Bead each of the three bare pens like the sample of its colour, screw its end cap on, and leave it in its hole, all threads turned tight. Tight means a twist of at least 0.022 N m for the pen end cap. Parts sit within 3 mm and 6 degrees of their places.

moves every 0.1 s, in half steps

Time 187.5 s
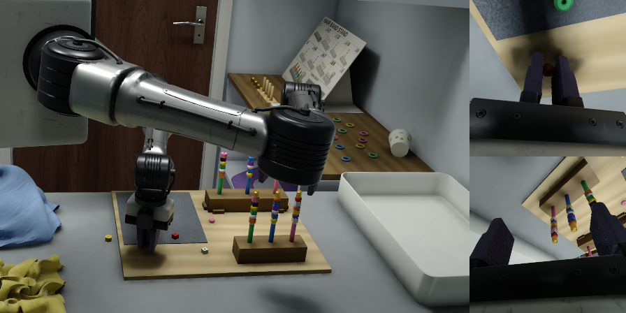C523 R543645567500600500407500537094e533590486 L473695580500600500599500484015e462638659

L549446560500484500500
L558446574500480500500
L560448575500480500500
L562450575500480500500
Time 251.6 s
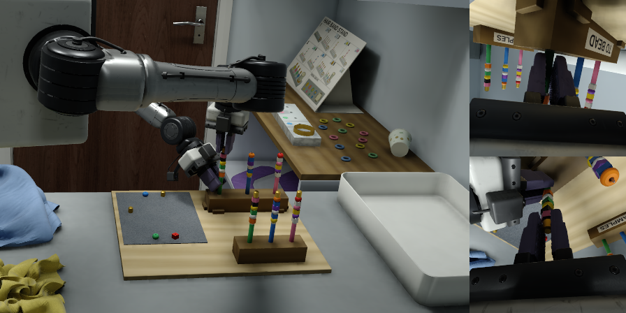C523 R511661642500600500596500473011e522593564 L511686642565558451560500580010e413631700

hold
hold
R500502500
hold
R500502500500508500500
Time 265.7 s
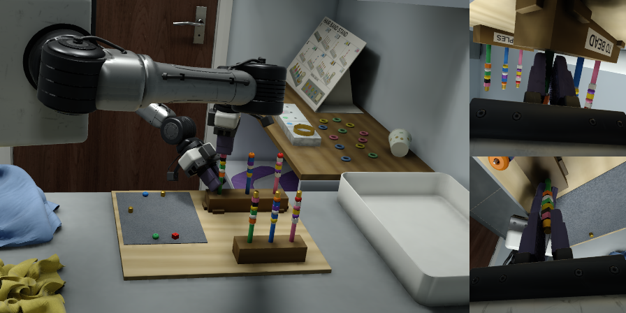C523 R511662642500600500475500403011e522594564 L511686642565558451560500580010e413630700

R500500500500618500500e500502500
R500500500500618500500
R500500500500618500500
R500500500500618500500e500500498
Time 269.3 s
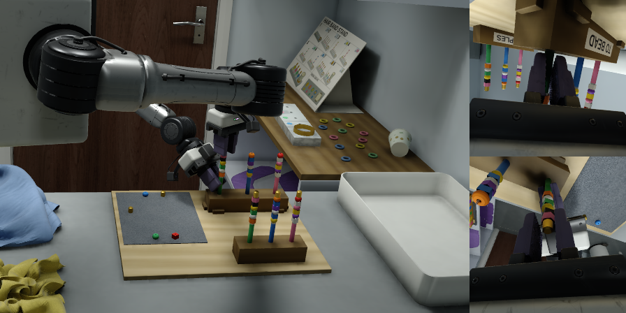C523 R511662642500600500440500420019e522595564 L511686642565558451560500580010e413630700

R500500500500382500500
R500498498500384500500e502496499
R500500500500382500500
R500500500500382500500e500492502
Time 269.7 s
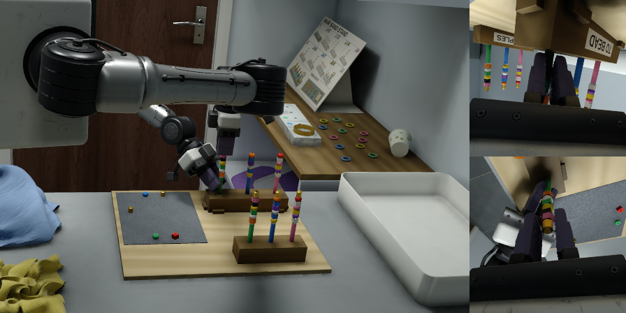C523 R511662642500600500522500403019e522594564 L511686642565558451560500580010e413631701

R500500500500382500500
R502500500500382498500
R500500500500384500500
R498500500500392500488e500494502
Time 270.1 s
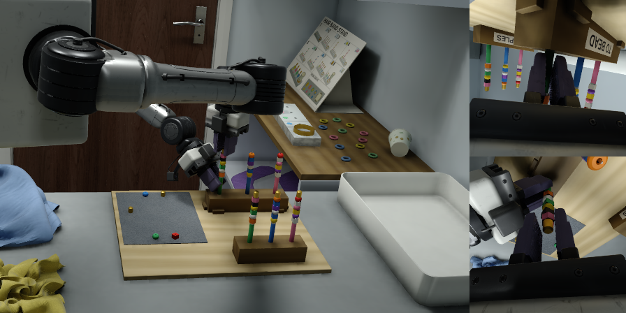C523 R511662642500600500588500453019e522594564 L511686642565558451560500580010e413631700

R500500500500430500500
hold
R500500500500496500500
hold
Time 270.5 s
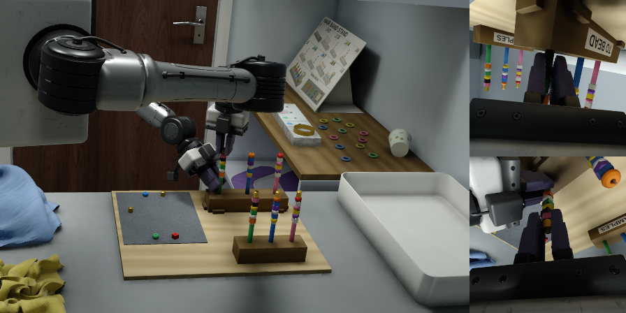C523 R511662642500600500596500473011e522593564 L511686642565558451560500580010e413630700

hold
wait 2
R500500500500548500504
R500500500500598500500
R500500500500616500500e500502500
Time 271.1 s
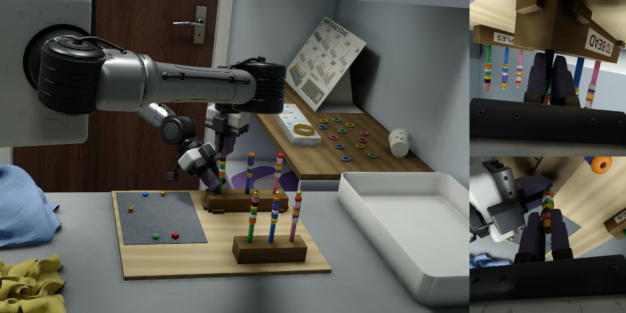C523 R511662642500600500581500441011e522594564 L511686642565558451560500580010e413630700

R500500500500616500500
R500500500500618500500e500500500
R500500500500618500500
R500500500500618500500
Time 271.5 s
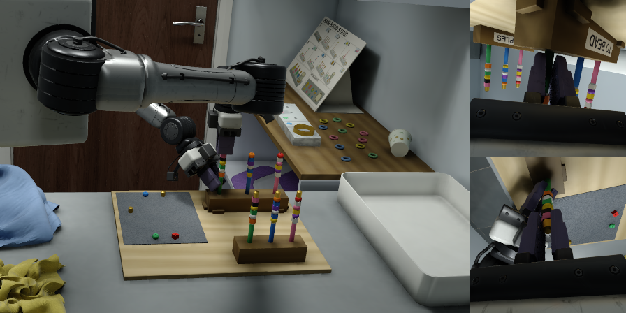C523 R511662642500600500508500400011e522594564 L511686642565558451560500580010e413630700

R500500500500618500500e500500498
R500500500500618500500
R500500500500616500500
R500500500500618500500e500500498
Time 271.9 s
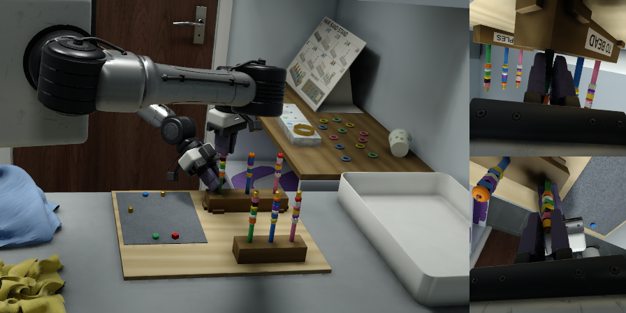C523 R511662642500600500429500430011e522595564 L511686642565558451560500580010e413631700

R500500500502618500500
R500500500500618500500
R500500500500618500500e500502500
R500500500500618500500
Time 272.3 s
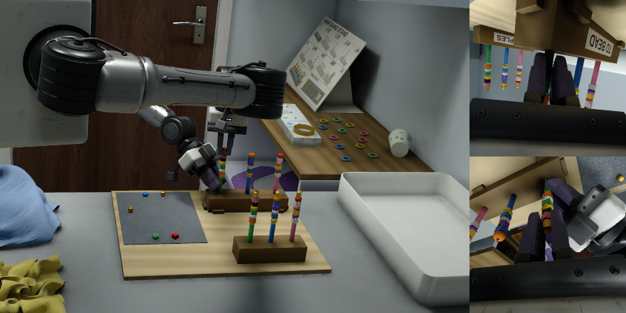C523 R511662642500600500400500510011e522595564 L511686642565558451560500580010e413631700

R500500500500618500500
R500500500500618500500e500502500
R500500500500618500500
R500500500500618500500
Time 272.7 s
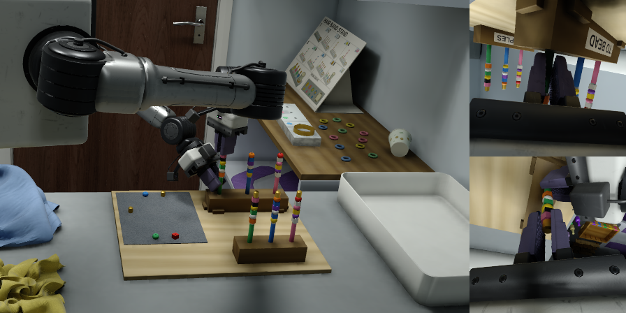C523 R511662642500600500435500576011e522596564 L511686642565558451561500580010e413631700

R500500500500618500500e500502500
R500500500500618500500
R500500500500618500500
R500500500500618500500
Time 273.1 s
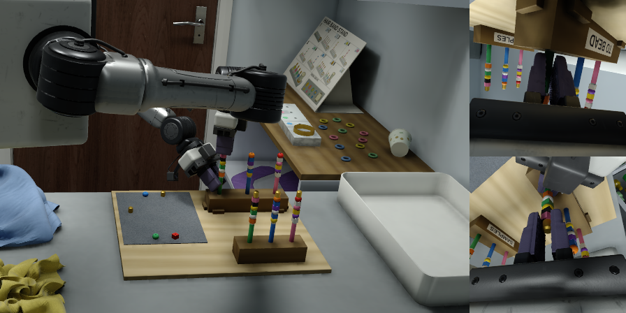C523 R511662642500600500516501599011e522598563 L511686642565558451561500580010e413631701

R500500500500610498500e499506498 L500500500500498500516
R500500500500570498500
R500502500500526500500
R500502500
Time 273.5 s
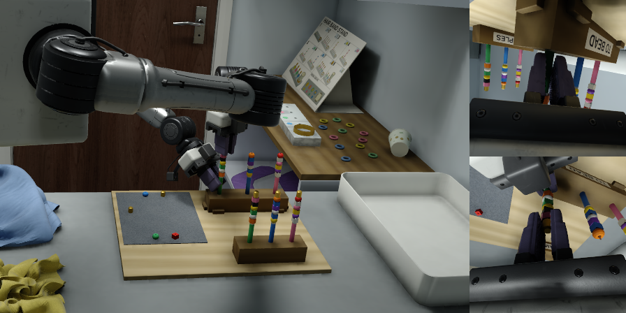C523 R511662642500600500571500570011e522599563 L511686642565558451560500580010e413630700

hold
hold
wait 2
R500500500500500500513
hold
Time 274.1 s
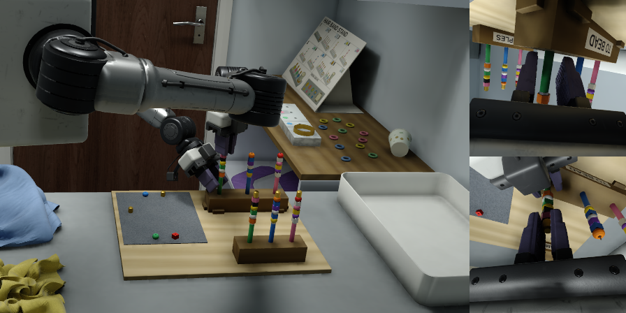C523 R511662642500600500572500570011e522599563 L511686642565558451560500580026e413631700

hold
hold
hold
hold
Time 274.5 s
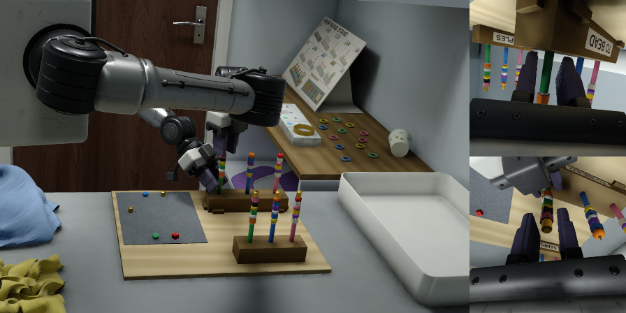C523 R511662642500600500572500570024e522599563 L511686642565558451560500580026e413631700

R498490500 L492498506
R498472501500498500500 L479494518
R486458505500476500500 L474490531500504500500
R467458508500442500500e500466508 L479486544500510500500
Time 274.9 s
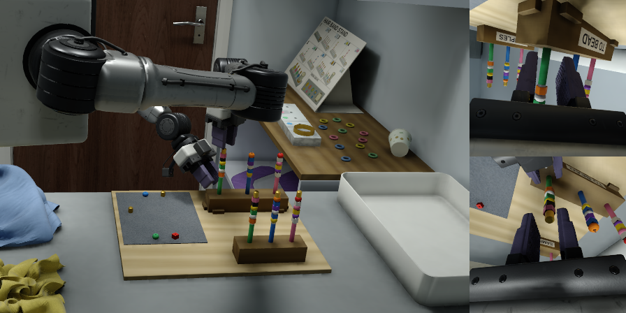C523 R509656642500600500562500578024e522596563 L506685647564558450562500579026e410627703

R452472511500420500500 L503488548502516500500e502470517
R448498512500416500500 L532492537502524500500e518512492
R449522508500416500500 L553496517500530502500
R451540506500412500500 L563498512498532500500
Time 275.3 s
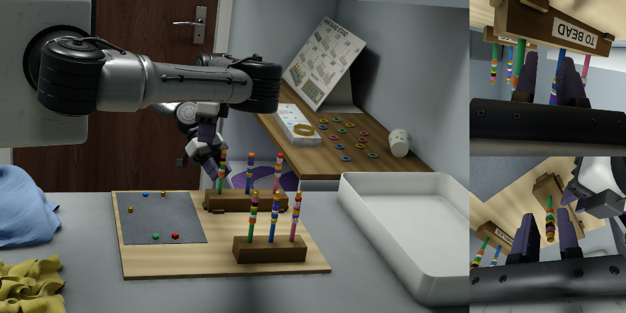C523 R499656644500600500513500599024e520594567 L512684653555559441573500569026e414627703

R456550510500410500500 L561498513498530500500
R458556510500410500500e478524521 L547500512500524500500
R459556508500410500500 L529500507500514500500
R459556506500408500500 L514500503
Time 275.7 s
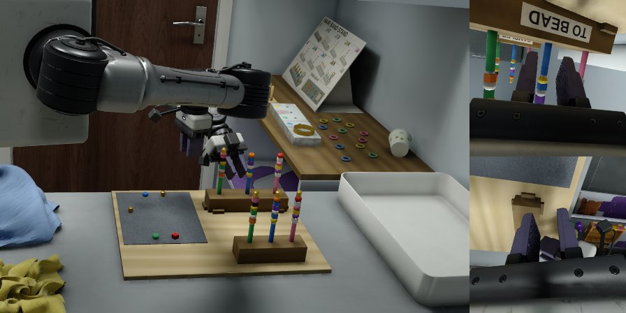C523 R489668647500600500441500581024e515599572 L523683656544558432584501554026e425630697

R459556508500410500500
R459556508500410500500e471526524
R461556509500408500500e472522522
R461556509500408500500e467528525
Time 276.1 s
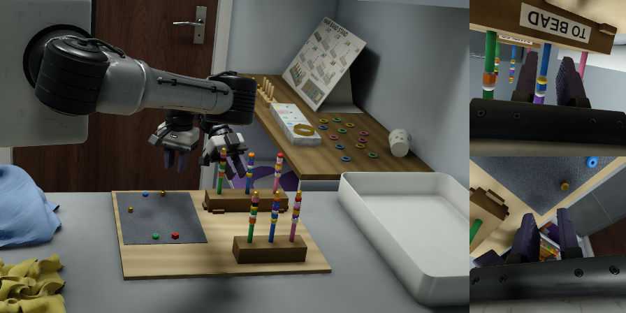C523 R480681649500600500403500526024e509605576 L523683656544559432584501555026e425631697

R463550507500420500500e468528523
R472538505500446500500e476518515
R483524502500470498500
R491514502500486500500
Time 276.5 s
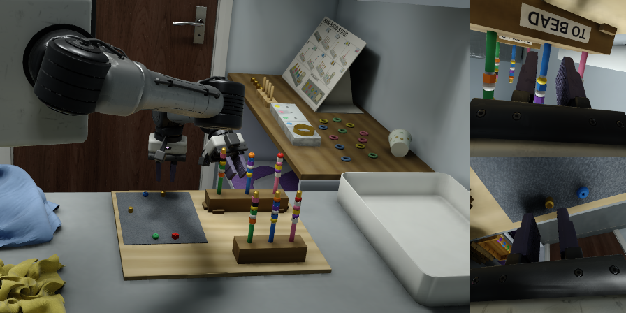C523 R475688650500600500400500491024e504610580 L523683656544559432584501555026e425630697

R496506501500494500500
hold
hold
hold
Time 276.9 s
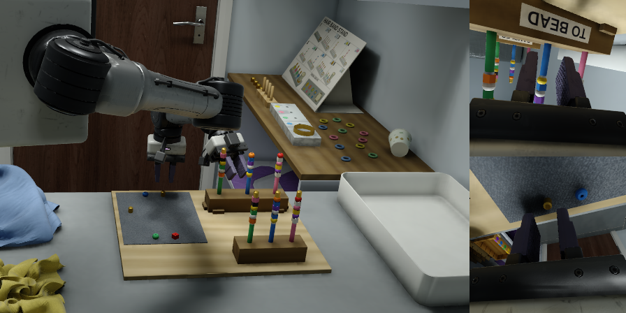C523 R475688650500600500401500488024e503610580 L523683656544559432584501555026e425630697

R502522500e493526494 L513506481
R500542500500500500497e485548492 L526512463500500500497
R499548496 L527514457
R500540498 L522510468
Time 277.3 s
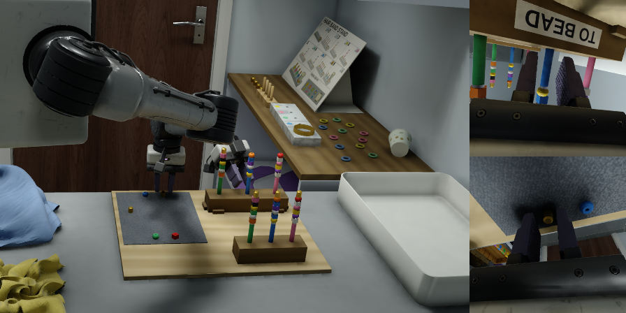C523 R475696649500600500401500488021e501617579 L527686649544558432584501554023e430633694

R500528502 L515506483502500499500
R500518502500500500497 L509502490502500499497
L503502495500500500500
R500502500500500500497 L500500498500500500497
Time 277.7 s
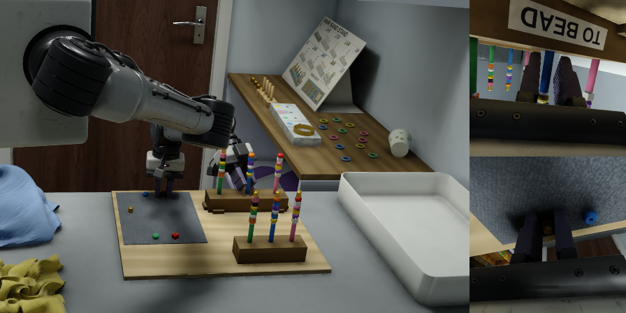C523 R475700650500600500401500488015e499620579 L529686647544559432584500554017e432633692

L500500500500500500500
R501500502500500500497 L500500502500500500497
hold
R500500500500500500497 L500500500500500500497
